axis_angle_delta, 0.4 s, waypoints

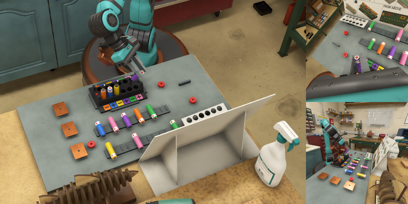R 621 -148 143, 42 51 -75, 77 -64 0, 18. Base. Camera 1774 -478 1411, -61 20 -77, 26 96 5

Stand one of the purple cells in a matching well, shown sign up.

position: 1.6 -4.0 -1.0; rotation: -0.61 0.49 0.62 6.9; gripper: 1.6
base: 0.0 0.0 0.0
